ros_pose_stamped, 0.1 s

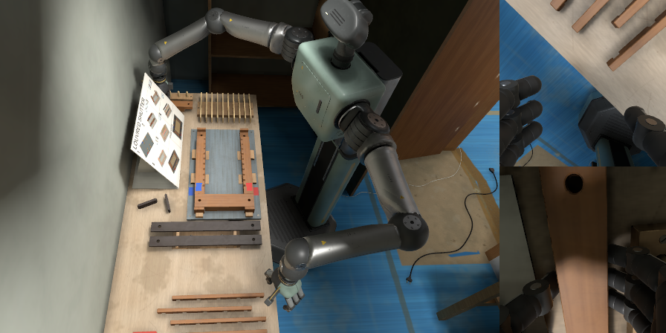R 558 -550 26, 0 1 -100, -35 -94 -1, 34, tips 0 -26 144, 23 26 146, 0 26 146, -23 26 146. L 454 504 135, 0 -1 -100, 36 -93 0, 72, tips 0 46 145, 23 -44 147, 0 -44 146, -23 -44 147. Base. Camera 778 745 1289, -30 -51 -81, -91 40 9
right_pose: {position: {x: 0.5583, y: -0.5500, z: 0.0258}, orientation: {x: -0.984, y: 0.177, z: 0.002, w: 0.005}}
right_gripper: {position: 0.0338}
right_thumb: {thumb_x: 0.0000, thumb_y: -0.0257, thumb_z: 0.1443}
right_index: {index_x: 0.0230, index_y: 0.0258, index_z: 0.1465}
right_middle: {middle_x: 0.0000, middle_y: 0.0258, middle_z: 0.1465}
right_ring: {ring_x: -0.0230, ring_y: 0.0257, ring_z: 0.1465}
left_pose: {position: {x: 0.4541, y: 0.5042, z: 0.1354}, orientation: {x: 0.983, y: 0.185, z: -0.002, w: 0.003}}
left_gripper: {position: 0.0723}
left_thumb: {thumb_x: 0.0000, thumb_y: 0.0464, thumb_z: 0.1448}
left_index: {index_x: 0.0230, index_y: -0.0439, index_z: 0.1467}
left_middle: {middle_x: 0.0000, middle_y: -0.0435, middle_z: 0.1465}
left_ring: {ring_x: -0.0230, ring_y: -0.0442, ring_z: 0.1467}
base: {forward: 0.0000, left: 0.0000, turn_left: 0.000}

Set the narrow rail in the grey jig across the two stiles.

right_pose: {position: {x: 0.5581, y: -0.5501, z: 0.0339}, orientation: {x: -0.984, y: 0.177, z: 0.002, w: 0.005}}
right_gripper: {position: 0.0190}
right_thumb: {thumb_x: 0.0000, thumb_y: 0.0018, thumb_z: 0.1328}
right_index: {index_x: 0.0230, index_y: 0.0083, index_z: 0.1415}
right_middle: {middle_x: 0.0000, middle_y: 0.0083, middle_z: 0.1415}
right_ring: {ring_x: -0.0230, ring_y: 0.0087, ring_z: 0.1415}
left_pose: {position: {x: 0.4540, y: 0.5039, z: 0.1356}, orientation: {x: 0.983, y: 0.185, z: -0.002, w: 0.003}}
left_gripper: {position: 0.0722}
left_thumb: {thumb_x: 0.0000, thumb_y: 0.0469, thumb_z: 0.1448}
left_index: {index_x: 0.0230, index_y: -0.0446, index_z: 0.1466}
left_middle: {middle_x: 0.0000, middle_y: -0.0439, middle_z: 0.1465}
left_ring: {ring_x: -0.0230, ring_y: -0.0453, ring_z: 0.1466}
base: {forward: 0.0000, left: 0.0001, turn_left: 0.000}
